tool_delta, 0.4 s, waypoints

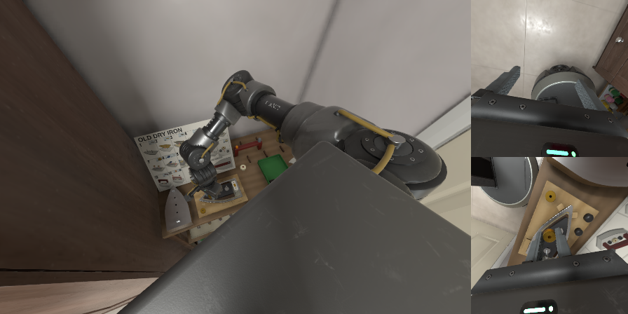R -110 699 284, 0 100 0, -87 0 50, 24. L -277 1039 -444, 0 100 0, -32 0 95, 110. Base. Head -40 55. Camera 1609, 0 82 57, 100 0 0

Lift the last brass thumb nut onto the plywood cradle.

R513490516500500590494 L500500500 B500500500
